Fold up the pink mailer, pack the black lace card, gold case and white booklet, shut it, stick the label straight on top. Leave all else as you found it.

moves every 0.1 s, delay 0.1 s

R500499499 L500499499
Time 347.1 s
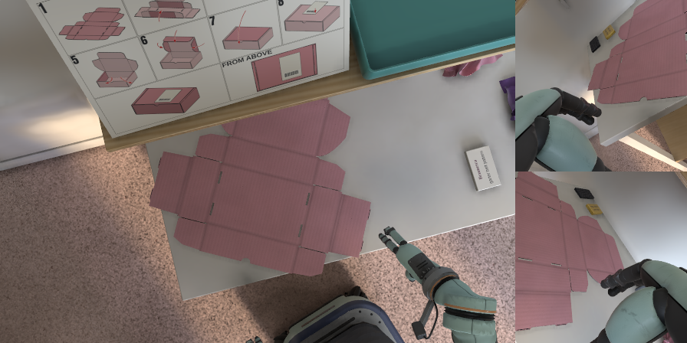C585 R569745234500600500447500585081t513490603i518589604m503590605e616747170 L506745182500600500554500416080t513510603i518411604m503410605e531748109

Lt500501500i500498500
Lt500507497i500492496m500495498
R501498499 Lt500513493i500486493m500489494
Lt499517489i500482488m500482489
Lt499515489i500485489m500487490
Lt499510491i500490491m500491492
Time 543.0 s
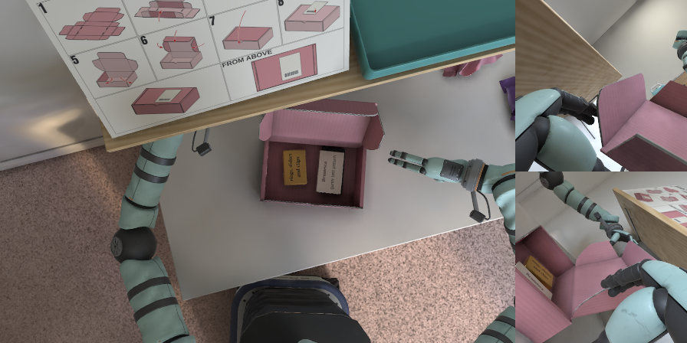C585 R581760283455586525416449522081t513490603i518589604m503589605e647761207 L506746312574566514438574476080t513510603i518411604m504410606e436756237

R508492523497504517500
R508491523497504517500
R505488524498504515500
R501482525498503512500
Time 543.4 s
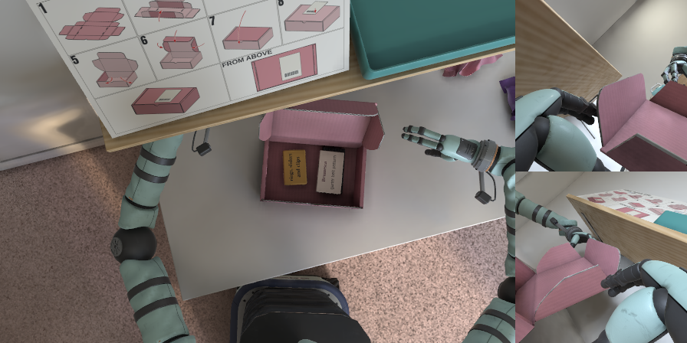C585 R585757294435572524434431530081t513490603i518589604m503589605e641766211 L506746312574566514438574476080t513510603i518411604m504410606e436756237

R493475526499502507500
R485472525500501503500
R473477519500501501500
R464486511
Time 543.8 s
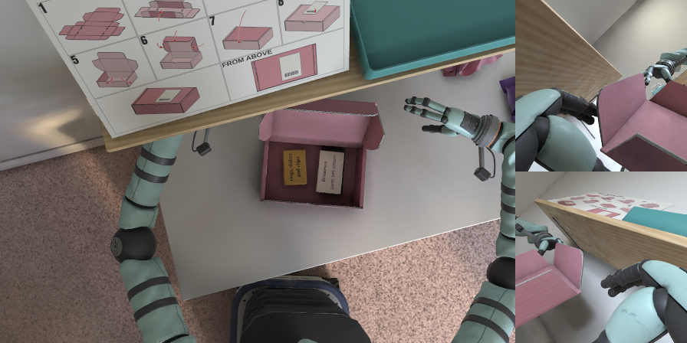C585 R580747306429566523442425532081t513490603i518589604m503589605e634762222 L506746312574566514438574476080t513510603i518411604m504410606e435756237

R459495502 L500499496
R459501495 L500500494
R469503487501499499500 L500501488500501501500
R480502479500498499500 L501500480500502501500
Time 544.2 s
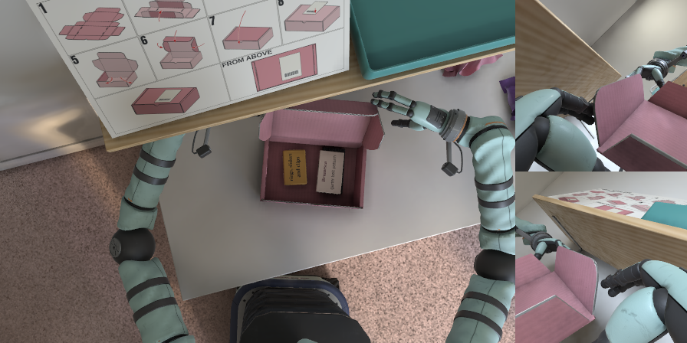C585 R563746306429566524441426532081t513490603i518589604m503589605e628763227 L506747310573566514437574476080t513510603i518411604m504410606e435757236

R490499472499497498500 L500498472499504502500
R495497467499495496500 L499496467499506504500
R495497465498492495500 L500497465499508506500
R494500465498491494500 L501499465499509506500
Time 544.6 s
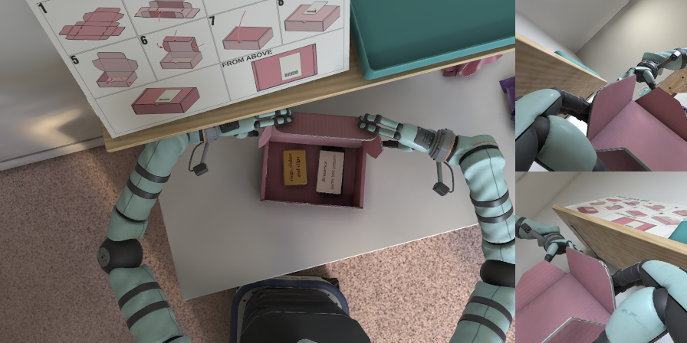C585 R558746294431570519436429530081t513490603i518589604m503589605e631765222 L506746298571570509433571480080t513510603i518410604m504410606e428758232

R492502468499491494500 L504502466500509506500
R488503470500492494500 L508504469501508506500
R484505474502493495500 L512506472503507505500
R483507478504494496500 L513507475505506504500i500502501
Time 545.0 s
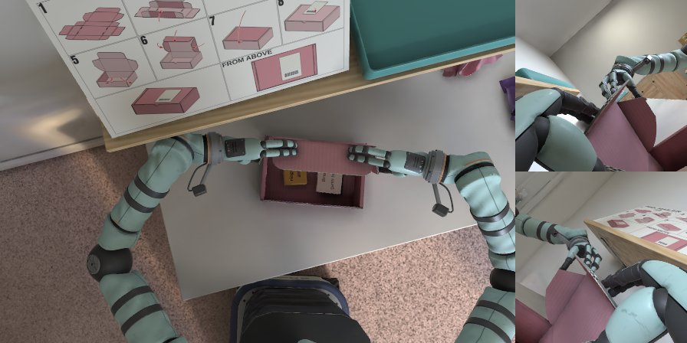C585 R554748280436576511427435522081t513489603i518589604m503589605e636763219 L508748284565576501424565489080t513510603i518410604m504410605e423757228

R487508480509496496500 L510508478509504502500e496507494
R492510481513498497500 L506510480514502500500
R495512481516499498500 L502513481517501499500
R498513483518500499500 L500514482518500499500m500501500
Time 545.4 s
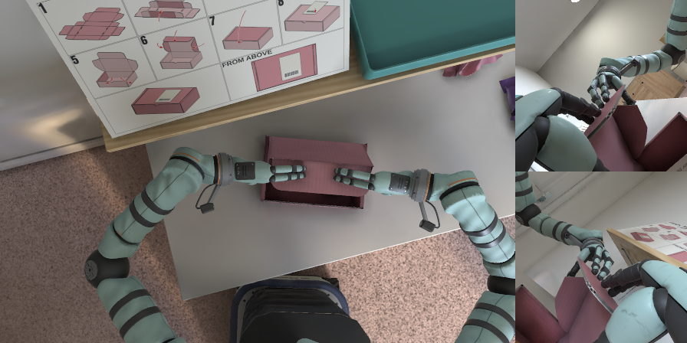C585 R549753272439577520423437508081t512489603i518589604m503589605e636767216 L512753275563576512423563504080t512511603i518411604m504410605e421761225

R499514484518500499500 L499515485517500499500
R500513486516500498500 L498514487516500499500
R502509490511500498500 L497511490512500499500t501499500i501500500
R504503493506501498500t501502501 L495507494507500500500t501500500
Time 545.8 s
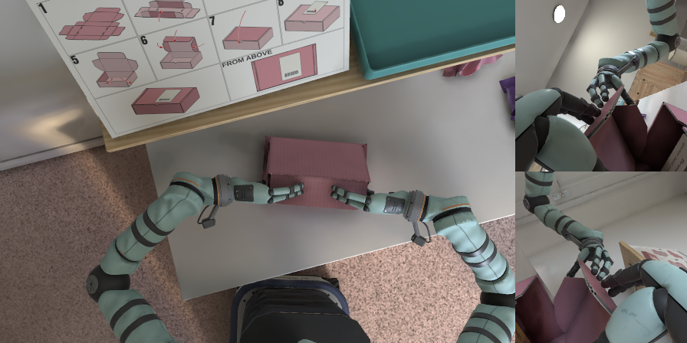C585 R549759266441570539422438492081t513489603i518589604m503589605e636776207 L511760269565570531424562519080t512511603i517411604m503410605e419770216

R504496495500504497500t500501500 L495503498503500500500
R503489496495507496500 L496500499t500501500
R501485497491510494500 Lm500502500
R499484497489512493500
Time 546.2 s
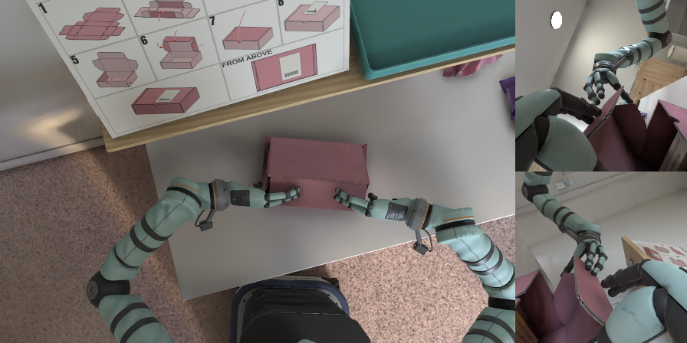C585 R551757265448574542418443500081t513489603i518589604m503589605e639774206 L510761268565568534424561522080t513511603i518411604m504409605e418773212

R496485497489513492500
R494488498490513492500
R492491499491514492500
R490493499492514491500
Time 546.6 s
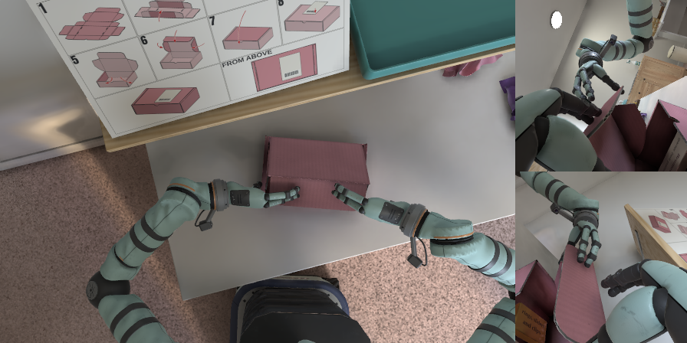C585 R550752264466586538414455525081t513490603i518589604m503589605e643759213 L510761268565568533424561522080t513511603i518411604m504410605e418773212

R489493500492514491500 Lm500502500
R489494500492515492500
R488496502492515493500 Li499500500
R486498504492515493500
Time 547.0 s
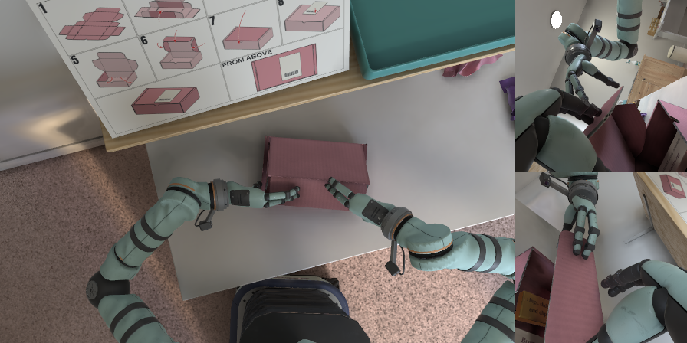C585 R546751264487594533417471549081t513490603i518589604m503589605e638746225 L510761268565568533424561522080t513511603i518411604m504410605e418773212

R484500507491515493500 Lm500502501
R483502509491515494500
R483503508493513495500
R485503506494509496500 L499498500
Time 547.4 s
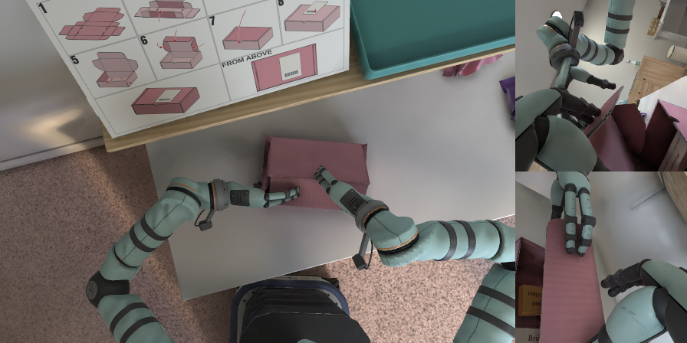C585 R539752268503598521429487569081t513490603i518589604m503589605e627735236 L509761268565568533424561522080t513511603i517411604m503410605e418773212

R489504502496502498500 L497494502500500501500
R493504500498497499500 L494489505m500503501
R497502499500496500500e497511501 L491485512497499504500
R499501498 L490483520494498507500m499500500
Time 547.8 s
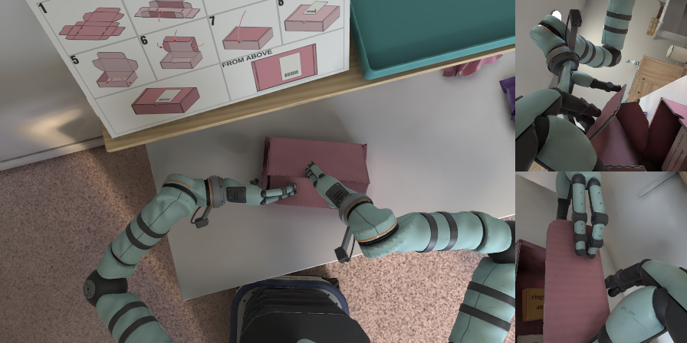C585 R535754269507598516430493571081t513489603i517590604m503589605e619733240 L507758271564570533423560521080t513511603i517411604m504412606e418771213

R500500498500498500500 L492487528491498509500m500498499
L495493534489497511500
Ri502499500 L500502537490498511500
L504508536491499509500
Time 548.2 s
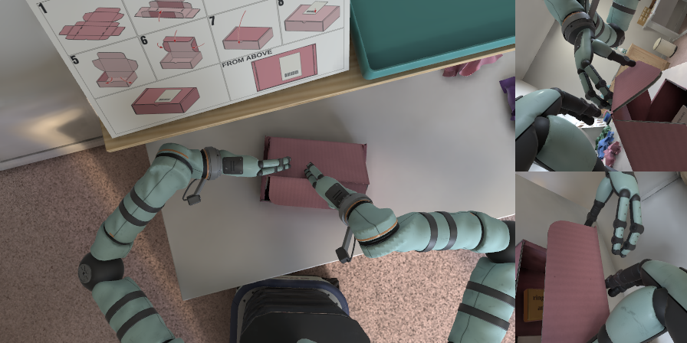C585 R535754269506598516429493570081t513489603i517590604m503589605e619735240 L503755284552582524414551511080t513511603i517411604m503411605e419758224

L506508528494500506500
Rt500502500 L505507518497500504500
Ri502499501 L503503508
L502500501500499501500
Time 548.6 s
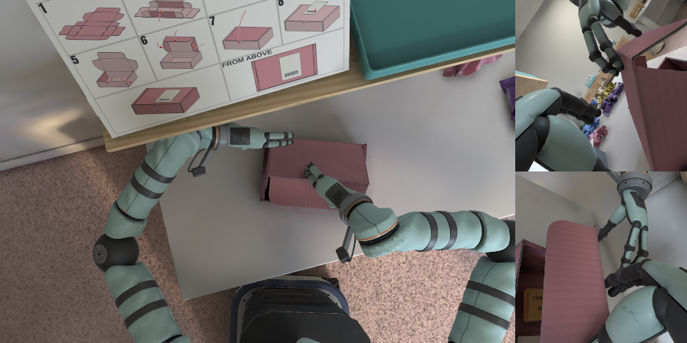C585 R535754269506598516429493570081t513489602i517589604m503589605e619735240 L505759295545588516411544507080t513511603i517411604m503410605e427753233

Rt499500500
Rt499498499 L500498498
Rt499496498
Rt499495496i501501500m500502499 L500499500
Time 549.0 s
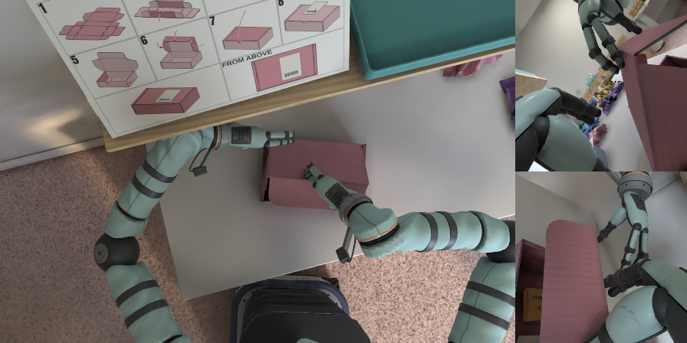C585 R535754269506598516429493570081t513489602i518589604m503589605e619735240 L505759295544588516410544506080t513511603i517411604m503410605e428753234

Rt499497499 L503504505500501502500
R500499499t500500501 L507510511499502503500
Rt500496500i500498500m501500500 L514517518499503504500
Rt500489493i499495502m500497501 L521523522499504506500
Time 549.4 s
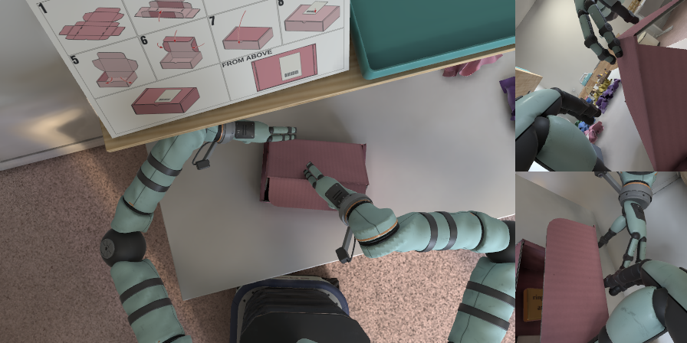C585 R535754269506598516429493570081t512485601i518589604m503591604e619735240 L507763299542590514409541508080t513511603i517411604m503410605e431753236

L531525518499504506500
Rt500497498i500486501m500487501 L538524511500503506500
Rt500510506i500504498m500503499 L539522503501502505500
Ri501507497 L536521497502502503500
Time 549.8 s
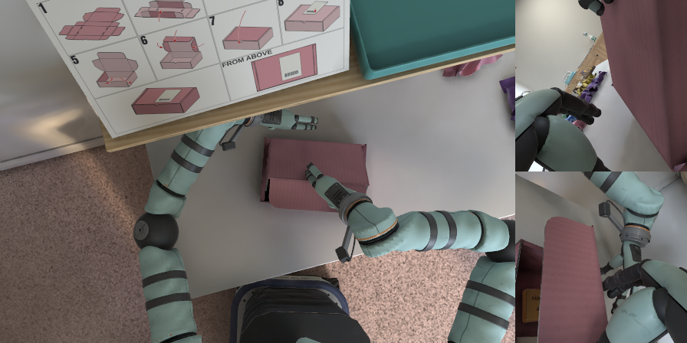C585 R535754269506598516429493570081t512477597i517582606m503584606e619735240 L521775306535593510407534512080t513511603i517411604m503410605e448753244

R500499498500500501500 L524519492501501502500
R499500499501499502500t502507503i500505499 L512516489
R499502499504497504500t502506502i500501500 L504510490
R500504498506495506500t502506502 L500505493501500500500
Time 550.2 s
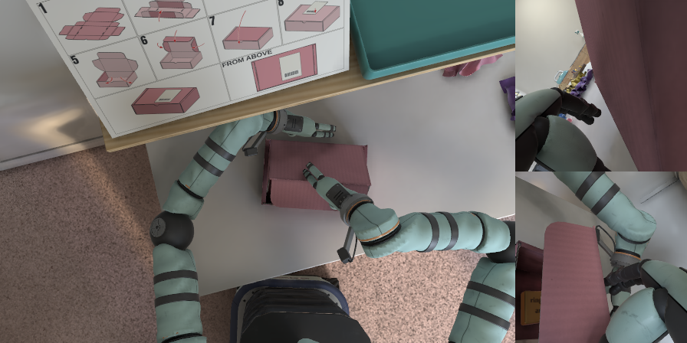C585 R535755269504598518428491569081t512485602i518593603m503591604e620736240 L530783303533594510406531514080t513511603i517411604m503410605e455757244

R501507498508492508500t501506502 L500501496
R501509498509489510500i500499500
R500510499508487510500
R500510499507486510500
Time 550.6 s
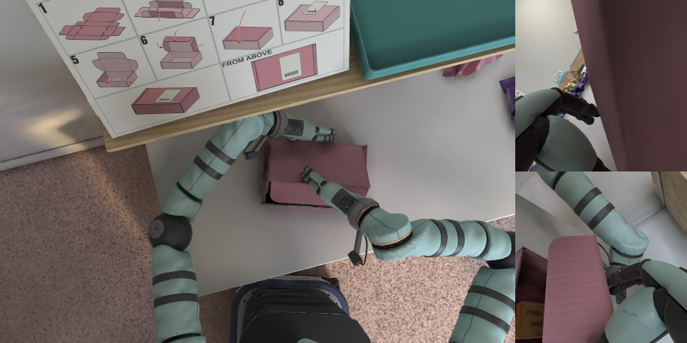C585 R535758268488595528421474556081t514488603i518591603m503592604e625747235 L530784302532594511406531514080t513511603i517411604m503410605e454758243

R500511498506486509500t500503501
R499513496505488507500i500499501
R499514495503491504500t499502501 Li501500500
R499514494502494502500
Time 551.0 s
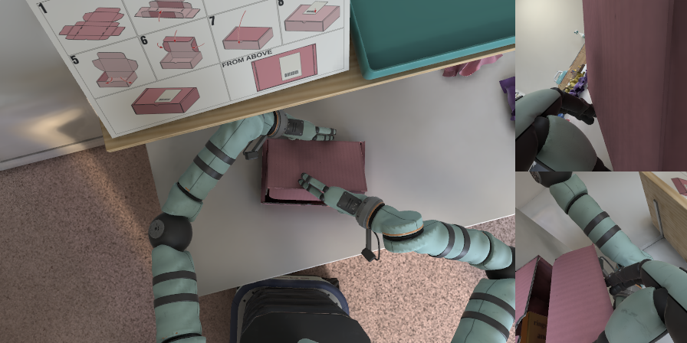C585 R534763267472591531416461538081t515489603i518591603m503592604e631759227 L530784302532594511406531514080t513511603i517411604m503410605e454758243

R498514493500496499500t497502500 Li501499500
R496513492497497495500
R495510493495498490500i501499500
R495507494494499486500t496501500 L499498500i501498499
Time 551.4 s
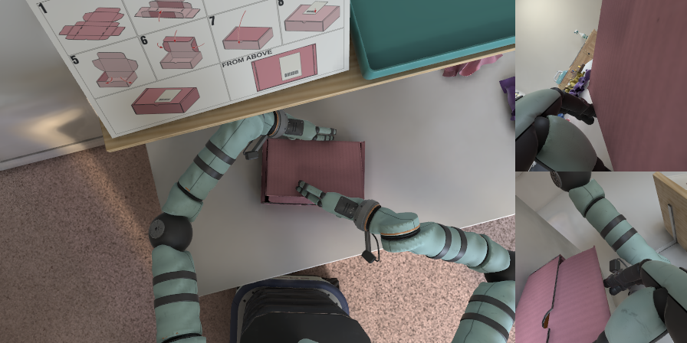C585 R533769264474593528413466535081t514490603i517591603m503592604e631762225 L530784302532594511406531514080t513511603i518412604m503410605e454758243

R495506495494501484500i502500500 L499497503
R496506495493504484500t500498499 L500496506i500499500
R497506494492505485500 L500496506
R497505495493506486500i502504498 L500495506i500501500
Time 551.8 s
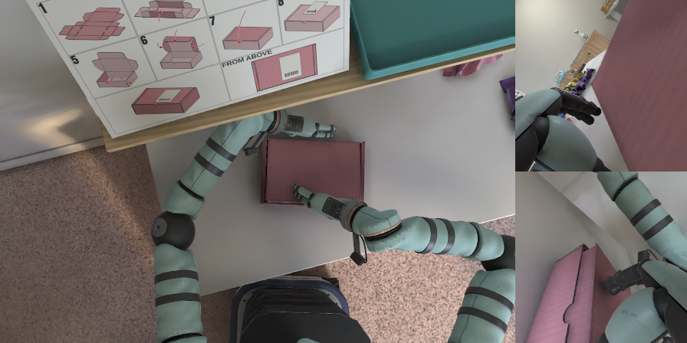C585 R533773262497598518409490540081t512490603i517588604m503592604e626753233 L530784305533594511406531514080t513511603i518410604m503410605e456757244

R498503496495505489500t501498500
R499502497496503492500i502504497 L500498500
Ri502504497
Ri501504497 L500498499
